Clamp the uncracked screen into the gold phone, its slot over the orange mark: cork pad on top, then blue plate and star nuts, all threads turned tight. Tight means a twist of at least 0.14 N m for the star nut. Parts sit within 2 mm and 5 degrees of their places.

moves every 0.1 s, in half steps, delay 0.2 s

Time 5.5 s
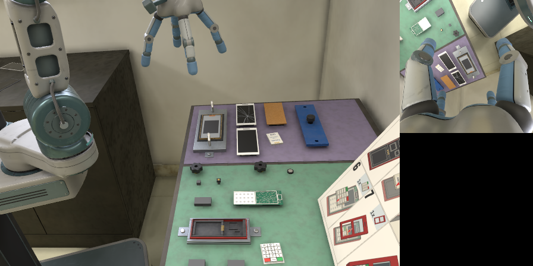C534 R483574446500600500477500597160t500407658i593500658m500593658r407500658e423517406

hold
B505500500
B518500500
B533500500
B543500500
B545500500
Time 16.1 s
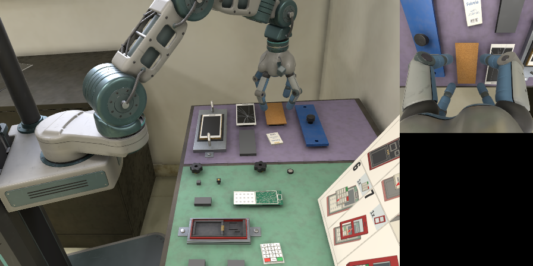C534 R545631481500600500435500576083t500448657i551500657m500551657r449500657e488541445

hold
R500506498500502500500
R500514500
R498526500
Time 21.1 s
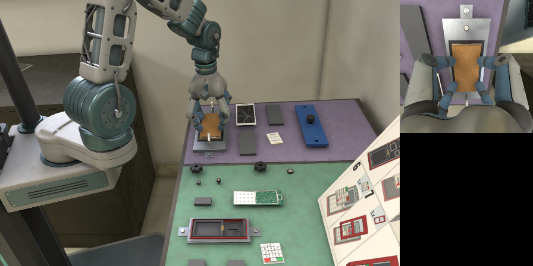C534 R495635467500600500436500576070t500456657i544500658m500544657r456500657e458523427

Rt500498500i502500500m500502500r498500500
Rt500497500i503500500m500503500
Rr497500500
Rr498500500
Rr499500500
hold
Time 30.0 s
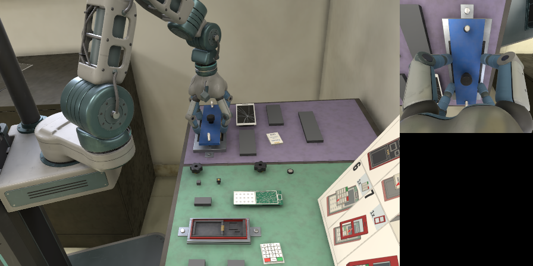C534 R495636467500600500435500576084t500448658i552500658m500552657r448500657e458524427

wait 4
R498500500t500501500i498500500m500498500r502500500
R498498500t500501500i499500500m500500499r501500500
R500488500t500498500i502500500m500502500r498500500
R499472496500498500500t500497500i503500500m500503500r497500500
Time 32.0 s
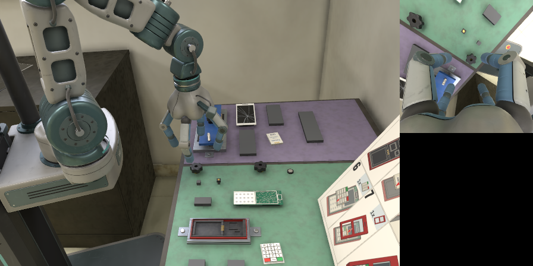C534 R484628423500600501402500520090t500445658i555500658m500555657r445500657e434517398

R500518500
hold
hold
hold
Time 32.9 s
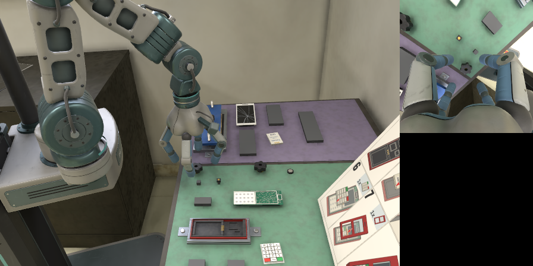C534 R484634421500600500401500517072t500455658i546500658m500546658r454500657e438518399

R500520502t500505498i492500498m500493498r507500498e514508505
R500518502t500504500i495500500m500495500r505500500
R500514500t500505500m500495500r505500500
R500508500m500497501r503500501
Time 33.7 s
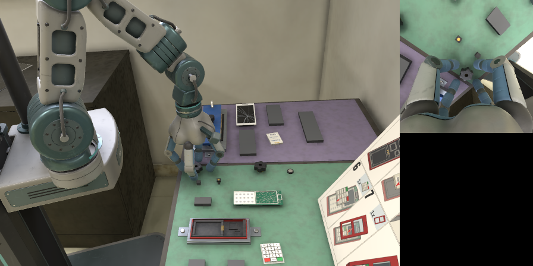C534 R484640421500600500401500516049t500467657i534500658m500534657r465500657e441520401

Rt500510501i491500501m500491501r508500501
Ri489500501m500490501r510500501
R500500500500498500500t500512500i488500500m500489500r511500500
Rt500500499i495500500m500501500r511500501
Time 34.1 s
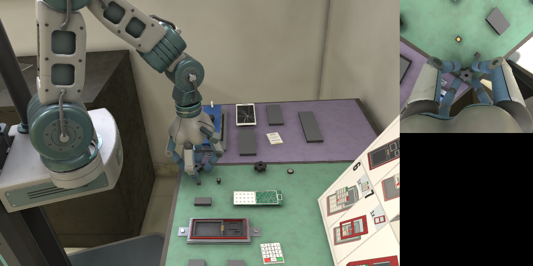C534 R484640421500600500401500516033t500475658i526500657m500527657r472500657e441520401

Rt500504498i496500498m500494498r502500499
R500500500t500509495i489500494m500487494r508500495
R500494498t500514494i483500490m500480491r514500491
R500484498t500510495i487500493m500485493r511500493
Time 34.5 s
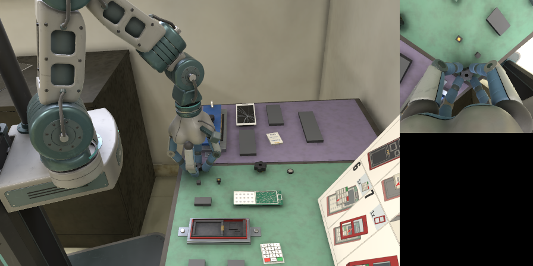C534 R484639421500600500401500515029t500477658i521500658m500525658r478500659e441520401

R500466500500498500500t500510496i489500495
R501448504500496500500i489500495
R506430517500488500500r511500495
R514424534500478502500t500512495i486500493m500484492r513500494
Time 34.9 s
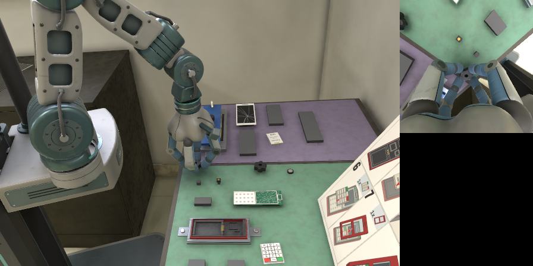C534 R484634421500600500401500514027t500478657i520500657m500524658r478500657e436518398

R525446562500474502500t500513494i485500492m500482491r515500493
R533476585500474500500t500514494i484500492m500481491r516500493
R536498590500476500500t500513494
R531508577500482500500i484500492
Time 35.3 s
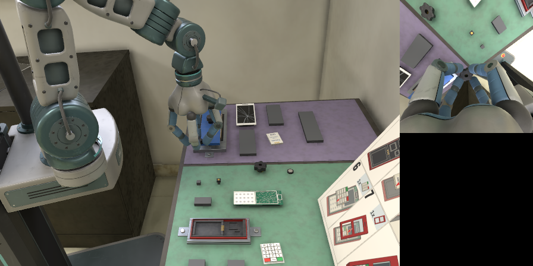C534 R487621430500600500400500499027t500478657i520500657m500524657r478500656e437518400

R520518549500490500500
R508520523
R501512506
R500504500
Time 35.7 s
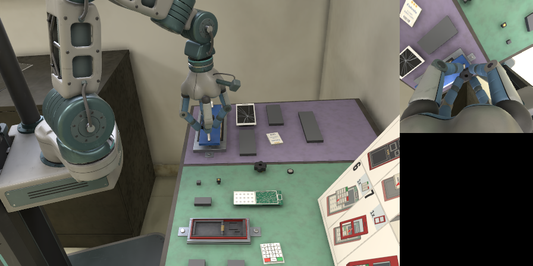C534 R493624444500600499401500488027t500478657i520500657m500524657r479500657e445519408

hold
hold
R500502500
R500506500
R500510500
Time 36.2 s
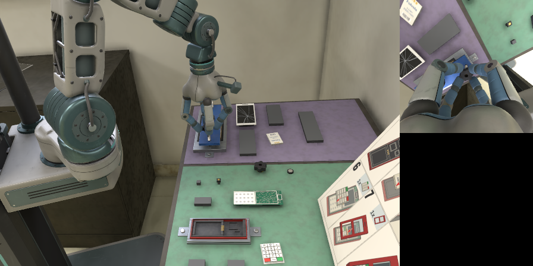C534 R493625445500600500401500488027t500478657i520500657m500524657r479500657e446519408

R500510500
R500510500
R500512500502498500500
R500512500
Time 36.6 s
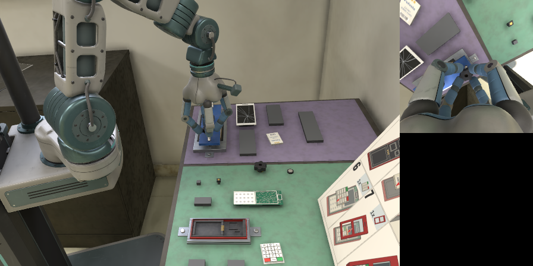C534 R493627445500600500401500488027t500478657i520500657m500524657r479500657e447520409

R500510500500500500500
R500510500
R500510500
R500510500
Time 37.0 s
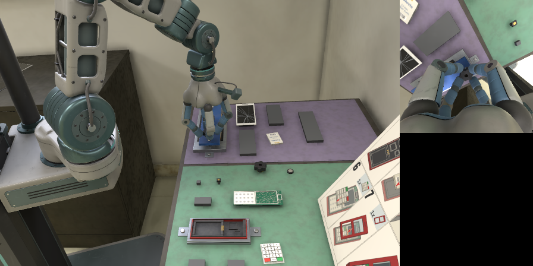C534 R493629445500600500401500487027t500478657i520500657m500524657r479500657e448520410

R500510500
R500508500
R500500500
hold
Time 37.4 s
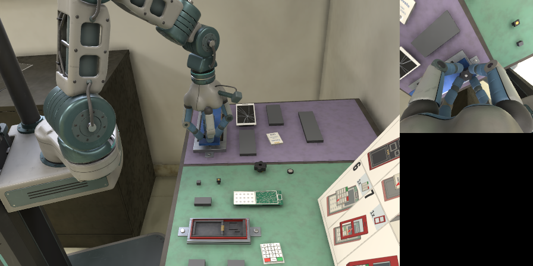C534 R493631445500600500401500487027t500478657i520500657m500524657r479500657e449520410

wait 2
Ri484499492m499481491r516499492
hold
R500500500500502500500
R500500500500516500500i484499492m499481491r516499492
R500500500500536500500i485499492m499481491r516499492
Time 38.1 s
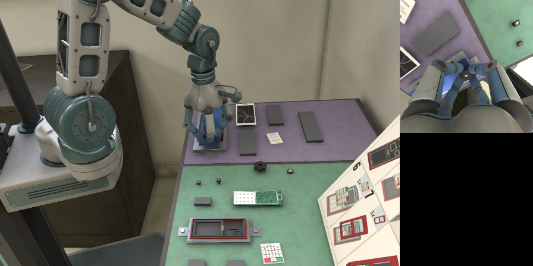C534 R493631445500600500401500488027t500478657i520500657m500524657r479500657e448520410

R500502500500566500500i485499492m499481491r516499492
R500502500500594500500i485499492m499481491r516499492
R500502500500610500500i485499492m499481491r516499492
R500502502500614500500i485499492m499481491r516499492
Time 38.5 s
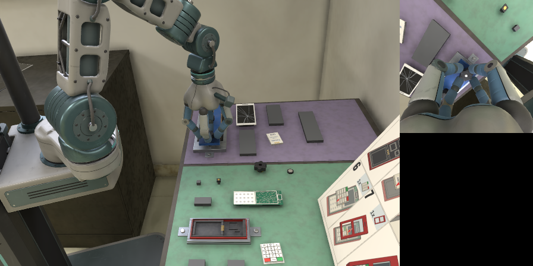C534 R493631444500600500405500533027t500478657i519500657m500524657r479500657e449520411

R500502502500614500500i485499492m499481491r516499492
R500502500500612500500i485499492m499481491r516499492
R502502500500612500500i485498492m499481491r515498492
R502502500500614500500i485498492m499481491r516498492
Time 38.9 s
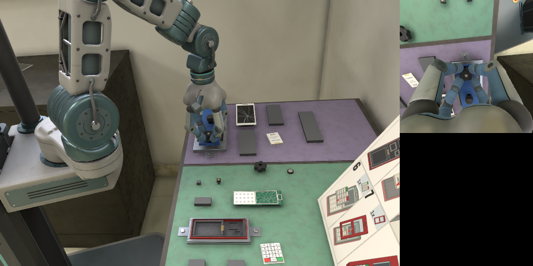C534 R493631445500600500461500592027t500478657i520500657m500524657r479500657e449520411

R502500500500614500500i485498492m499481491r515498492
R502500500500614500500i484498492m499481491r515498492e500504498
R502502500500614500500i484498492m499481491r515498492
R502502500502614500500i484498492m499481491r515498492
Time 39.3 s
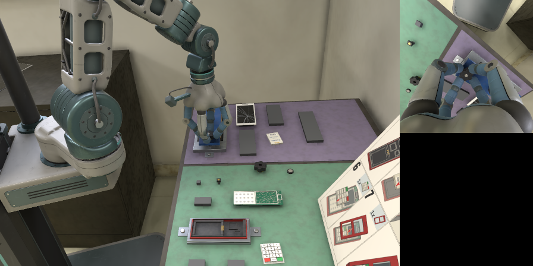C534 R493631445500600500541500591027t500478657i520500657m500524657r479500656e449520411

R502502500500612500500i485498492m499481491r515498492
R502500500500612500500i485498492m499481491r515498492
R501500498500614500500i485498493m499481491r515498493
R501502498500614500500i485498493m499481491r515498493
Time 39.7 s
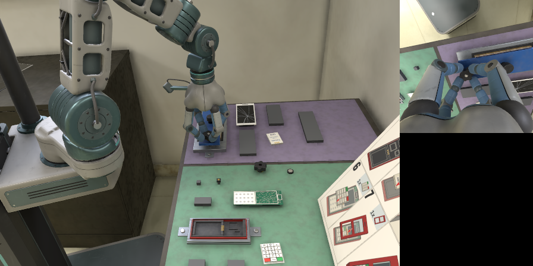C534 R493631445500600500595500531027t500478657i520500657m500524657r479500656e449520411

R501502498500614500500i485498493m499481491r515498493
R501500498500614500500i485498492m499481491r515498492e502504500
R501502498500614500500i485498492m499481491r515498492
R501502498500614500500i485498493m499481491r515498493
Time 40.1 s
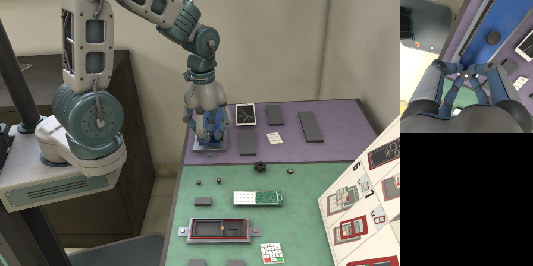C534 R493631445500600500587500450027t500478657i520500657m500524657r479500656e449520411

R501502498500612500500i485498493m499481491r515498493
R500500498500612500500i485498493m499481491r515498493
R500500498500614500500i485498493m499481491r515498492
R500502498500612500500i485498493m499481491r515498493
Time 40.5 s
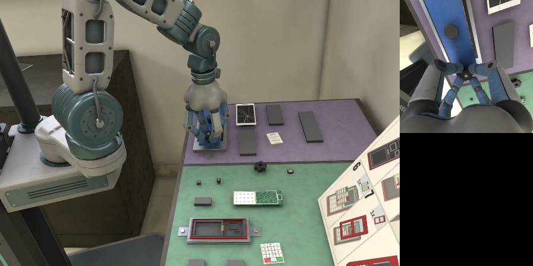C534 R493631445500600500522500402027t500478657i520500657m500524657r479500656e449519412

R500502498500596500500i485498493m499481491r515498492e499504496
R500502498500574500500i485498493m499481491r515498492
R500500498500544500500i485498493m499481491r515498492
Ri485498493m499481491r515498492
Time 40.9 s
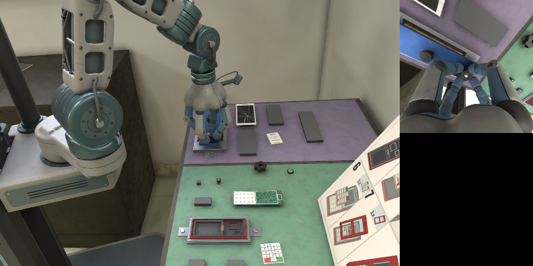C534 R493631445500600501454501411027t500478657i519500657m500524657r479500656e449520411

Ri485498493m499481491r516498493
R498502499500500500500i485498493m499481491r516498492
Ri485497493m499481491r516498492
Ri485497493m499481491r515497492
Rt500511495i488498494m499485493r512498494
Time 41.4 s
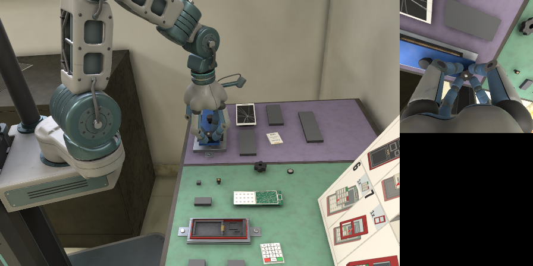C534 R493631445500600500447500415027t500477657i520500657m500524657r479500656e449519411

Rt500504498i495499498m500494498r505499498
R498502499500496502500t500499500i501500500m500501500r499500500
R498502499500484502500t500497500i503500500m500503500r497500500
R498502499498464500500t500495500i505500500m500505500r495500500
R498502500500432500500t500493500i510500500m500508500r491500500
R500500502500404500500t500493500i511500500m500505500r491500501
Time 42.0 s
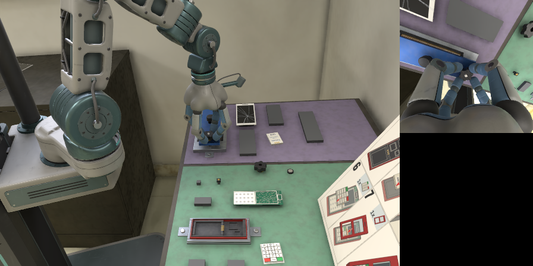C534 R493632444500600500458500409033t500474658i523500657m500526657r475500657e449520411

R500500500500392500500t500496500r495500501
R500500500500388500500t500499500i503500500
R500500500500386500500t500501500r501500500
R500500500500386500500i498500500
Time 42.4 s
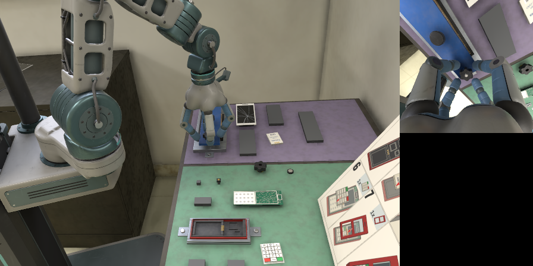C534 R493632445500600500532500405044t500468658i533500657m500531657r468500658e449520411

R500500500500388500500
R500500500500388500500i499500500
R500500500500388500500
R500500500500388500500
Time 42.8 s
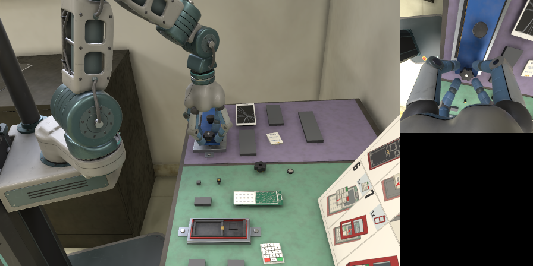C534 R493632445500600500591500460043t500469658i531500657m500531657r469500657e449519411

R500500500500388500500
R502500500500386500500
R502500501500386500500e497506495
R500500502500388500500
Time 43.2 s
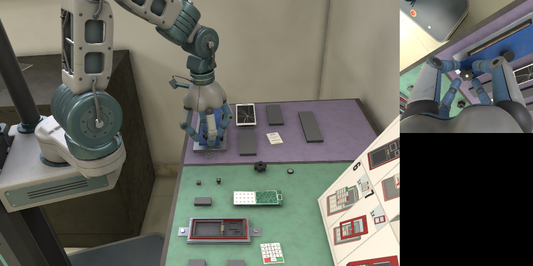C534 R493632444500600500591500541043t500469658i531500657m500531657r469500657e449519411

R498500499500388500500
R500500500500388500500
R500500500500388500500
R500500500500388500500
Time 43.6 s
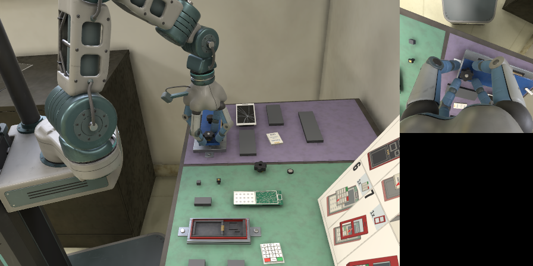C534 R493632445500600500532500595043t500469658i531500657m500531657r469500657e449520411

R500500500500386498500
R500500500500388498500
R500498500500390500500
R500500500500396500500
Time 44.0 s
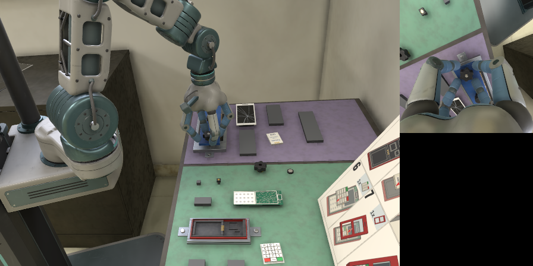C534 R493632445500600501451500587043t500469658i531500657m500531657r469500657e449520411

R500500500500432500500
R500500500500474500500
hold
hold
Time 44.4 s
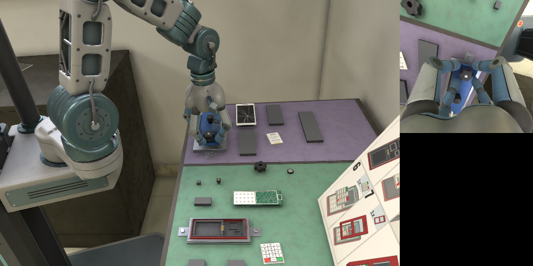C534 R493632445500600501415499553043t500469658i531500657m500531657r469500657e449520411

Rt500505500i496500500m500495500r505500500
R498500500500504498500t500513500i489500500m500488500r512500500
R498500500500518498500i488500500m500488500r512500500
R500500500500538500500t500512500i488500500m500488500r512500500
R500500500500570502500t500501499i500500499m500498500r499500499
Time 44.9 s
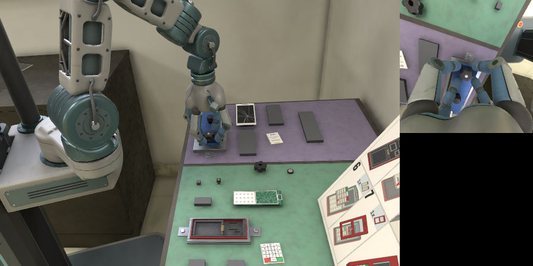C534 R493632445501600501417500555030t500476658i526500657m500525658r475500658e449520411

R500500500500596500500t500506496i492500495m500493496r509500495
R500502500500610500500t500510494i485500492m500486492r516500491
R500502500500614500500t500514493i480500490m500481489r522500489e500506498
R500500500500614502500m500482491
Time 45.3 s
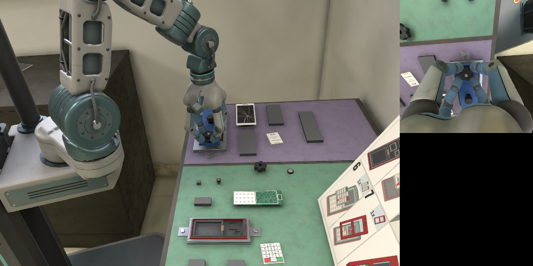C534 R493632445501600500458500591024t500479658i524500658m500521658r476500658e449519411

R500498498500612500500m500483491
R500500500500612500500
R500498500500614500500
R500498498500614500500
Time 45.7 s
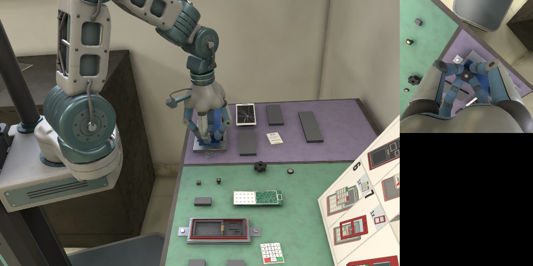C534 R493632445501600500539500592022t500480657i523500657m500520657r477500658e449520411

R500498500500612500500
R500498500500612500500
R500498498502614500500
R500498498502614500500
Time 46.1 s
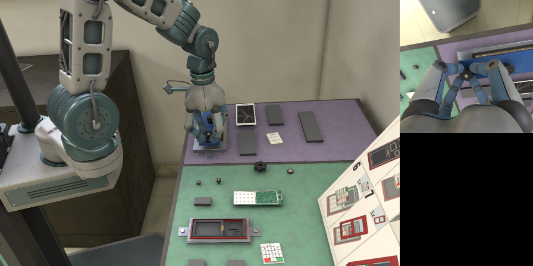C534 R493632445500600499594500533022t500480657i523500657m500520657r477500658e449520412

R500498498500612500500
R500500500500612500500
R500500500500614500500e497504497
R500498498500614500500
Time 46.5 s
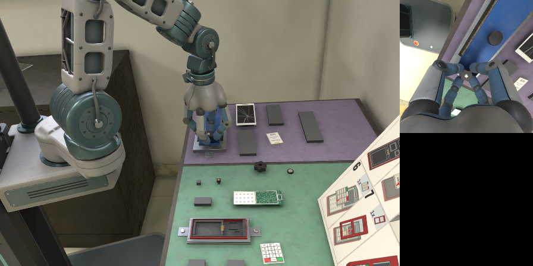C534 R493632445500600499588500452022t500480657i523500657m500520657r477500658e450519412

R500498498500612500500
R500500498500612500500
R500498498500614500500
R500498498500612500500
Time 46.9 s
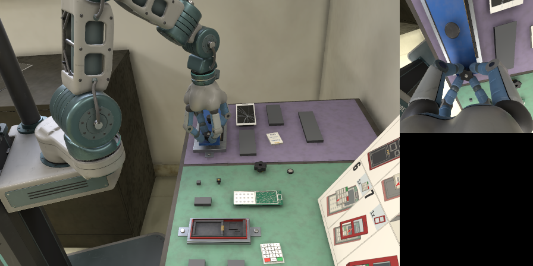C534 R493632445500600500524500403022t500480657i523500657m500520657r477500658e449520412

R500498500500602500500
R500498498500564500500
R500498498500524500500
hold
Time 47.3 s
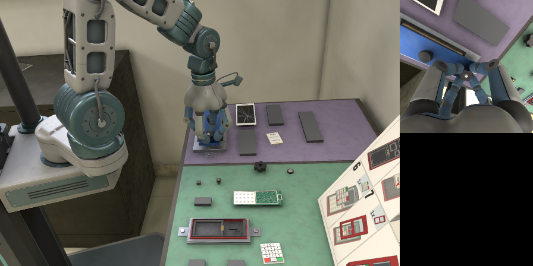C534 R493632445499600500451500413022t500480657i523500657m500520657r477500658e450519412

hold
Rt500509496i485500493m500487494r515500494
R500496500500494498500t500503499i495500498m500496498r505500498
R500496500500480498500t500499500i501500500m500501500r499500500
R500498500500462498500t500497500i503500500m500503500r497500500
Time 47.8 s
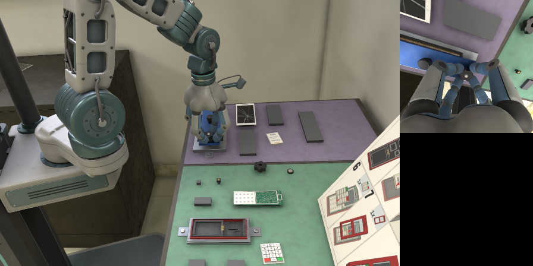C534 R493632445500600500447500415022t500479657i523500657m500520657r477500658e449519412

R500498500500430500500t500495500i505500500m500505500r495500500
R500498500500402500500t500490499i509500499m500510499r492500499
R500500500500390500500t500490499i506500499m500510499r495500499
R500500500500388500500t500494500i503500500m500506500
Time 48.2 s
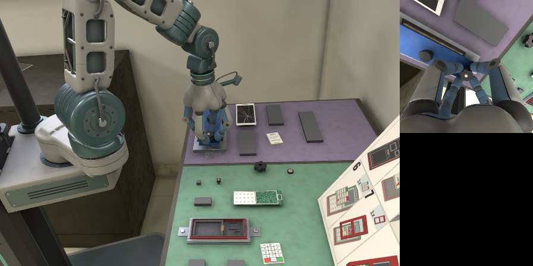C534 R493632445500600500482500402031t500475658i527500658m500525658r473500658e449519412

R500500500500388500500t500499500m500502500
R500500500500386500500
R500500500500386500500
R500500500500388500500t500501500
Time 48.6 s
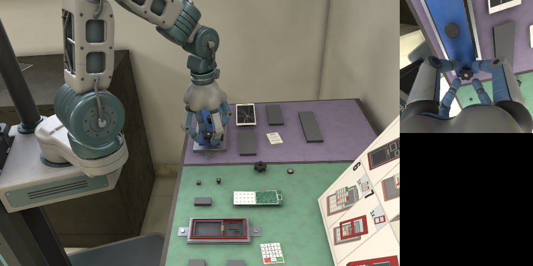C534 R493632445500600500560500420045t500468657i532500657m500532657r469500657e449519411

R500500500500388500500
R500500500500388500500e499504496
R500500500500388500500
R500500498500386500500
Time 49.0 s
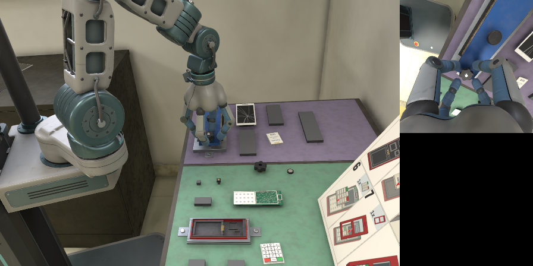C534 R493632445500600501600500491044t500469657i531500657m500532657r469500657e449520411

R500500500500386498500
R500500502500388498500
R498498500500388500500
R500500500498388500500
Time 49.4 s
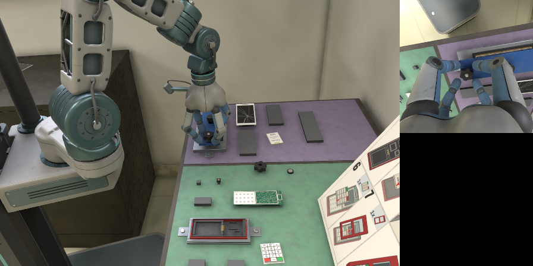C534 R493632445500600501573500568044t500469657i531500657m500532657r469500657e449520411

R500500500500388500500
R500500500500388500500
R500500500500388500500
R500500500500386500500
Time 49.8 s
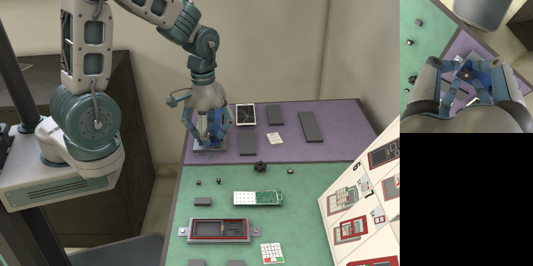C534 R493632445500600500500500600044t500469657i531500657m500532657r469500657e449520411

R500500500500388500500
R500500500500400498500
R500500500500438498500
R500500500500476500500
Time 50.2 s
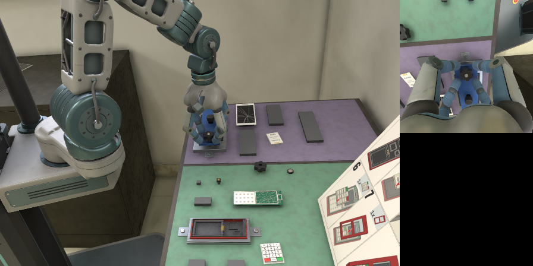C534 R493632445499600500427499568044t500469657i531500657m500532657r469500657e449520411

R500500500
hold
Rt500505500i494500500m500495500r505500500
Rt500511500i488500500m500489500r511500500
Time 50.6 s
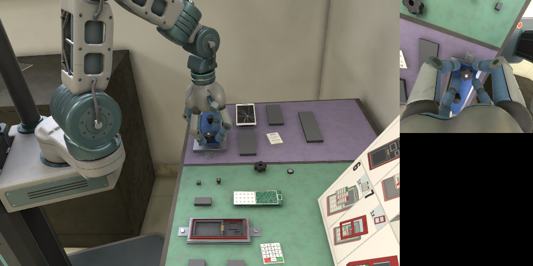C534 R493632445500600500415500553044t500469657i531500657m500532657r469500657e449520411

R500500500500504500500t500511500i488500500r511500500
R500500500500518500500t500512500i488500500m500489500r511500500
R500500500500538500500t500499500i498500500m500501500r504500500e497506495
R498500500500570500500t500505497i493500496m500493497r506500497
